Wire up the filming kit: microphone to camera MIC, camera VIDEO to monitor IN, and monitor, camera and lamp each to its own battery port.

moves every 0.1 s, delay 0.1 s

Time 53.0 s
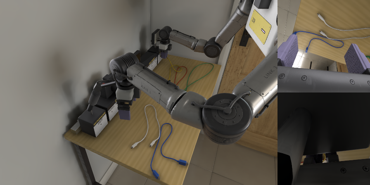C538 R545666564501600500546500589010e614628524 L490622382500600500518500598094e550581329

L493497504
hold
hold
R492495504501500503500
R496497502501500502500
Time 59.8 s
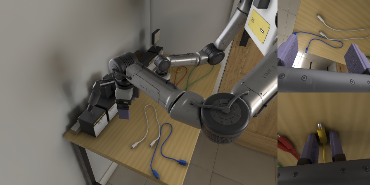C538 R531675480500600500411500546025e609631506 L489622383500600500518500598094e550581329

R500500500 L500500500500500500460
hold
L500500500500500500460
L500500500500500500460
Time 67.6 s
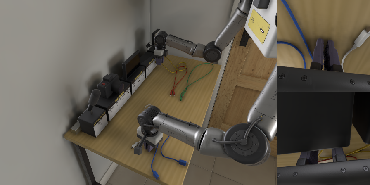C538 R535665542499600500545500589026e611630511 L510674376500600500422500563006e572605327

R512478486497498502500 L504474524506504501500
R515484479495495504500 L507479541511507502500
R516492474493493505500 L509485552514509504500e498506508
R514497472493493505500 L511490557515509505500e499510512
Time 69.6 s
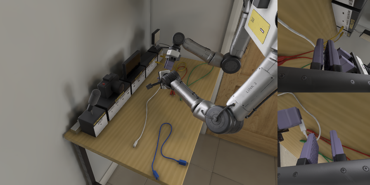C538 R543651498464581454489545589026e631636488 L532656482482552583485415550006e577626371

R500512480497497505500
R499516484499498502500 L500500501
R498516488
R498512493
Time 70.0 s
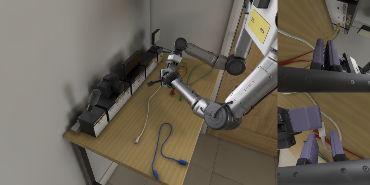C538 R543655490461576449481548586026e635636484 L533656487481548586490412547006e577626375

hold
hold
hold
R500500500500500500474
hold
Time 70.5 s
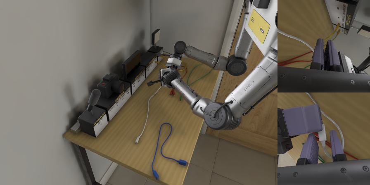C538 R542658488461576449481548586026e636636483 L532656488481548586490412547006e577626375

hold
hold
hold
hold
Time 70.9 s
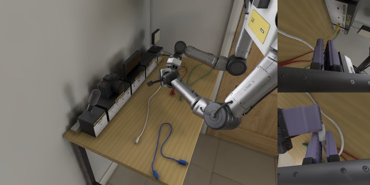C538 R542658488461576449481548586011e636636483 L532656488481548586490412547006e577626375

hold
hold
L500500500500500500524
hold
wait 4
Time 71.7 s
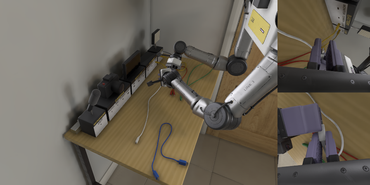C538 R542658488461576449481548586011e636636483 L532656488481548586490412547018e577626375

hold
hold
L502497494
L504492484
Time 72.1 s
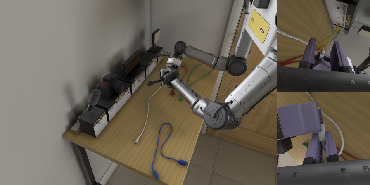C538 R542658488461576449481548586011e636636483 L532656488481548586490412547030e577626375

L501491472498498497500
L494495463494497493500
R498501502501502499500 L487499459491495490500
R494501504504505498500 L483502457489494488500
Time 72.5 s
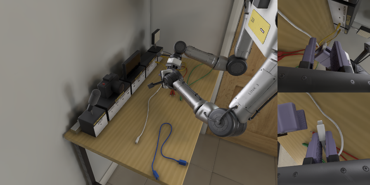C538 R542658488461576448481548586011e636636483 L532653477481552583485415550030e578626366

R491502507508509497500 L483504457488493487500e490489476
R488502509511512496500 L482504457488492488500
R486502510512514496500 L482505457488492489500
R486502511513515497500e493500502 L483505457488492489500
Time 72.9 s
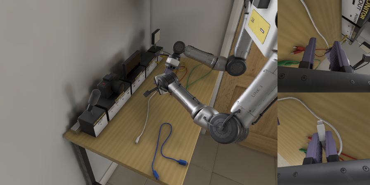C538 R539659490459582461493540592011e634636481 L525654459484569571465429561030e574622356

R486502511513516498500e494500503 L483505457488491489500
R486502512512516498500 L483505457488491490500
R486501510512516499500 L482504456487491491500
R486501510512515500500e492499499 L482504456487490491500
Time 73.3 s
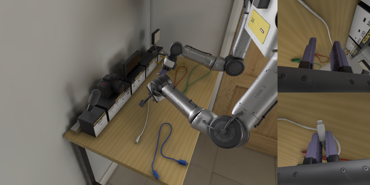C538 R533660495457589487516522596011e630636481 L517657440487582556447447566030e571617348

R487501511512515501500e493500506 L483505456487489491500
R488500512511514502500e493499501 L484505457487489492500
R489500509510512502500e493498494 L483504456487490492500
R491500505507509502500 L482503455487489493500
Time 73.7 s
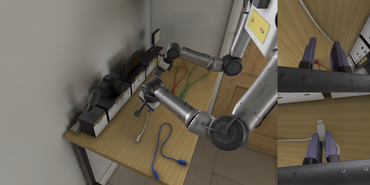C538 R527660500456589512537506593011e627635480 L509658422491592537431467565030e567612343

R495500503504506502500 L482503456487489494500
R498500502502502501500 L484504457487489494500e490487493
L484503458487489495500e490487494
L484502460487489496500e491489496
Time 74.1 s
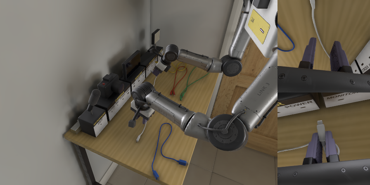C538 R525660502456587523546500589011e625634478 L502660403496598518419486557030e564607340

L487502467489491497500
L491502476492494498500
L495501485495496498500
hold
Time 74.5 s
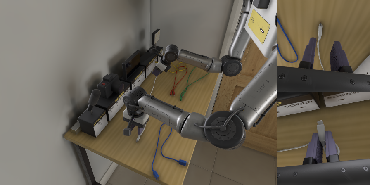C538 R525660502456587523545500589011e625634479 L496661389499600502412499547030e560604338

L499500499
hold
hold
hold
R492509494e495501510
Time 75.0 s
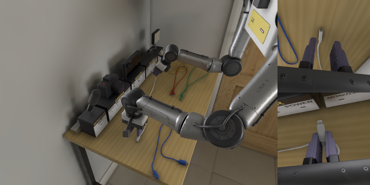C538 R525660502456587522545500589011e625634479 L495661387500600500411500546030e560603339

R484518488e489500513
R480517489e484498507
R480511491
R487506495
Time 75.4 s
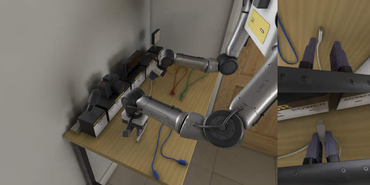C538 R518666498456587523545500589011e621634482 L495661387500600500411500546030e560603339

hold
hold
hold
hold
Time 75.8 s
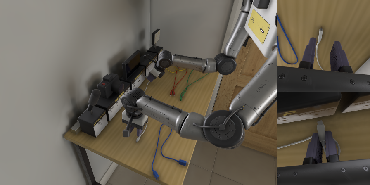C538 R516667497456587522545500589011e618633482 L495661387500600500411500546030e560603339

R497500501
R494500503
R492499503
R493499503
R495499503
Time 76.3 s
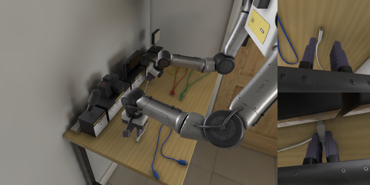C538 R514667498456587523545500589011e616633482 L495661387500600500411500546030e560603339

R494499503
R491498505
R489496506501501501500
R487495506501501502500
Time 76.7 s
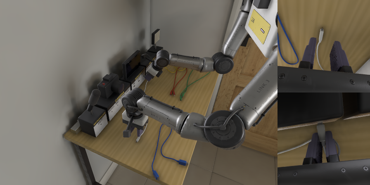C538 R513667499456587522545500589011e614632483 L496661387500600500411501546030e560603339

R486494507501500503500
R485493508
hold
hold
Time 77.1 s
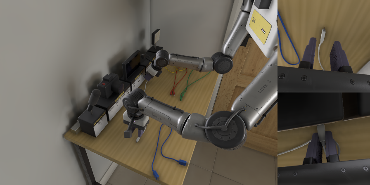C538 R512667499456587523546500589011e612632483 L497661386501600500411501546030e560603339

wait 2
L493498503
L492497504
L491496505
L490496504
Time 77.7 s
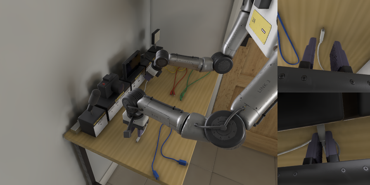C538 R512667499457587522546500589011e612632483 L496661387501600500411501546030e560603339

hold
L493498503
hold
hold
R483493509 L494508496500500501491
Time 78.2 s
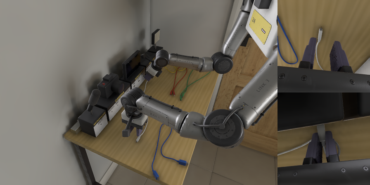C538 R512667499457587522546500589011e612632483 L495661387501600500411501546030e559603340

L494519490
R489495506501500502500 L494524490
R495498503500500501500 L493521495
R499499501 L495518499
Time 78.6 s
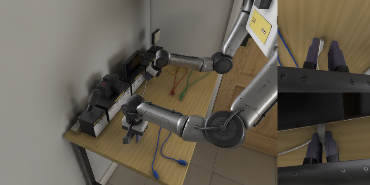C538 R512667499457587522546500589011e612632483 L495668383500600500411501546021e560605340

R501500500 L498516500
R501500500 L500509501
L500507500
R502500499
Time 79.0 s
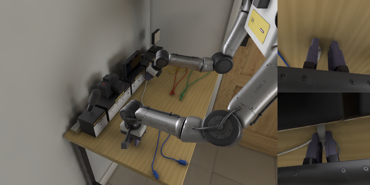C538 R512667499456587522546500589011e614632483 L493674383500600500411500546021e561606342

hold
hold
hold
R502500499 L502500499
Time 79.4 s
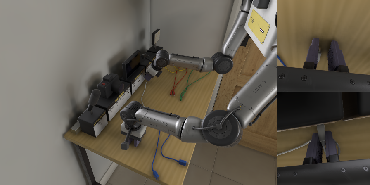C538 R512667499456587522546500589011e614633483 L493674383500600500411500546021e561607342

L503500499
L505501498
L505501498
L504501498
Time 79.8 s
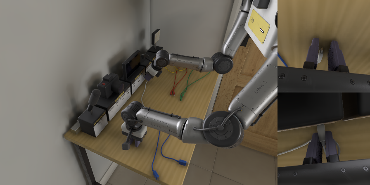C538 R512667499456587523546500589011e614633483 L494674383500600500411500546021e562607342

hold
hold
R502500499500500500516 L501501500500499500479
hold
hold
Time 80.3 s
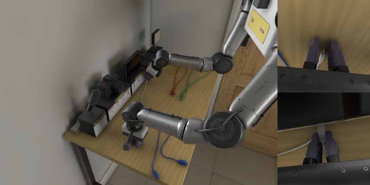C538 R512667499456587523546500589011e614633483 L495675382500600500411500545021e562607341

hold
hold
hold
L500499500
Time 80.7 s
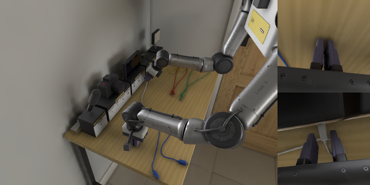C538 R513667499456587523546500589027e614633483 L495675382500600500411500545006e562607341

R503494499 L500491500
R506486498 L500480500501501500500
R508481496 L502474507503504500500
R508479496 L505475517507508499500e498493492
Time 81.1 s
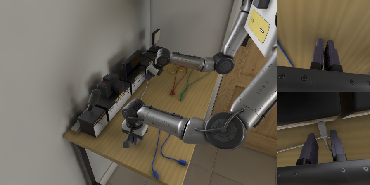C538 R514663498456587522546500589027e615633482 L495669383500600501411499546006e562606339

R508479496 L508481527510511499500
R508480494499499500500 L508487532512514500500
R510485490497498500500e507501501 L509492534513515500500
R511491486496497501500e509503509 L510493534514515501500
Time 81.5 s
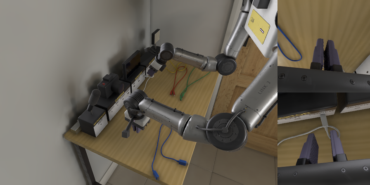C538 R518655496455587521545502589027e617633480 L498662394502599515421492561006e562605338

R511496484495496501500e511504508 L510493534514514502500
R511498482493496501500e511503501 L510494533514514503500
R509498481493496501500 L509494533513514503500
R508499483493496501500 L508494533514514504500
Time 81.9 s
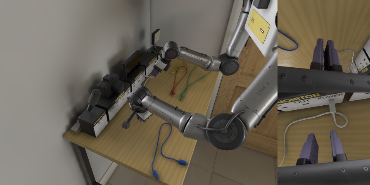C538 R522653488453588511540510591027e622634482 L503659408504594534436476573006e563607340

R506499484494495501500 L509495534514513505500
R506499485494495502500 L510496533514513506500
R505499484493496502500 L510496534514513506500
R503499485493496502500 L509496533514512506500
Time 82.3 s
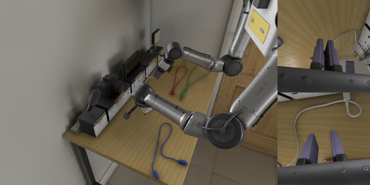C538 R525652482450587500533519592027e626635480 L507657422506585552453457577006e565611344

R502499486494495502500 L508496533514512507500
R502499487494495502500 L509497533514512508500
R503498486494496502500 L510498533514511509500
R503498486494496502500 L509499532514510509500
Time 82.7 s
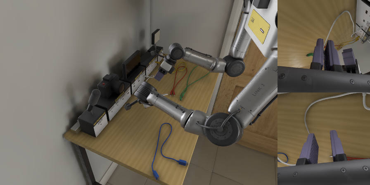C538 R526652475448585488526529592027e628635478 L511656437509574567473437573006e566615349

R504499485493496502500 L509500532514510509500
R504499486493496502500 L509500533514510510500
R505498485494495502500 L509500532514509510500
R505498485494495503500e507501504 L508501529513507510500
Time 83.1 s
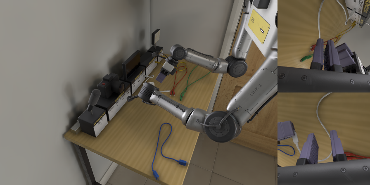C538 R527651469447582478520538590027e630635477 L515655451511560580493421560006e569619357

R505500484494496503500e507503512 L507501523511506508500
R505502484494496502500e507503511 L505501518508504506500
R502507484495497502500e505501503 L503500510505502504500
R498512485497498501500 L501500503
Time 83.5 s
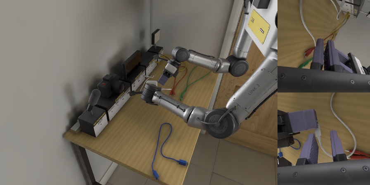C538 R529651462445577467513546588027e633636480 L518656460511548587506412548006e572623364

R496516488 L500500499500500500500
R495515491
R497511495
hold
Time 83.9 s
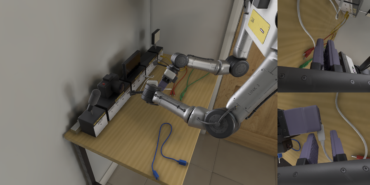C538 R528658458445576465511548587027e633636479 L518656460511548587506412547006e573623365

hold
hold
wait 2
L499501500
hold
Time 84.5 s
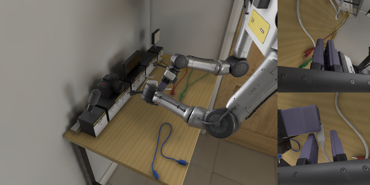C538 R528658457445576465511548587027e633636479 L518656460511548587506412548006e573623365

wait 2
R500499499
R499499498
R499499498
hold
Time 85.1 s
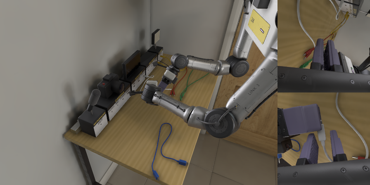C538 R527658457445576465511548587027e633635478 L518656460511548587506412548006e573623365

hold
hold
hold
R500500500500500500473
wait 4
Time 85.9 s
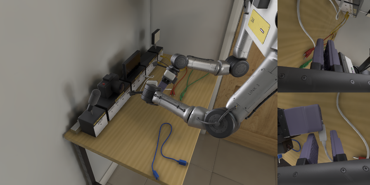C538 R527658457445576465511548587024e633635478 L518656460511548587506412548006e573623365

hold
L500500501
hold
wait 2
L500500501500500500524
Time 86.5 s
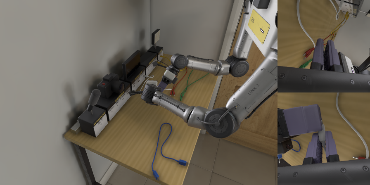C538 R527658457445576466512547587011e633635478 L518656460511548587506412548006e573623365

hold
hold
hold
hold
hold
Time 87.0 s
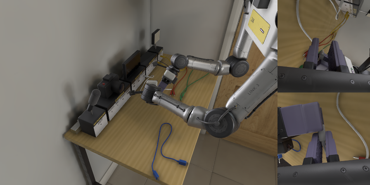C538 R527658457445576465511548587011e633635478 L518656460511548587506412548026e572623365

L499497493
L498491482
R500501505501501500500 L498490471497498497500
R500501516504503499500 L498494466494495491500e499491471
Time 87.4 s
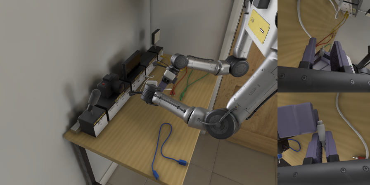C538 R527658457445576465511548587011e633635478 L518654457511548587506412548030e573623362

R499502530508506497500 L499499467491492487500
R498503542511508495500 L499502469490491486500
R498504548513509495500 L499503470490490486500
R499504550514510495500 L499503470490489487500
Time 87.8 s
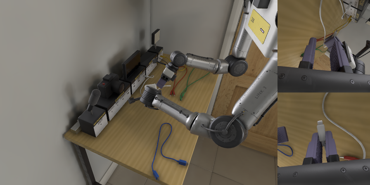C538 R527659468447582478520538590011e632636481 L517653443511557582487419558030e572619351

R499503550515510496500 L499503469489489487500
R499503551515510496500 L500503468489489487500
R499503550514509497500 L499503469490488488500
R498503550514509497500 L500503469490488489500
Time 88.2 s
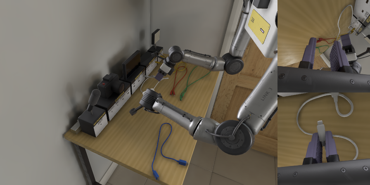C538 R527660490451587503535517592011e630636488 L516654430510567574463434565030e573615342

R497506544511508498500 L499503469490487489500
R495510535507505499500 L499502469490487489500
R495513525504502500500 L499503469490486489500
R495513518 L500503469490486490500
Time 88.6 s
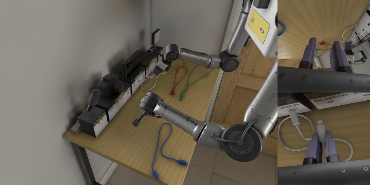C538 R526663508455587521545501589011e627636494 L516655416508576564441452564030e574612334

R496510511 L500503469490486491500
R498504505 L500503469490486491500
L499503469490485491500
L499502469490485492500
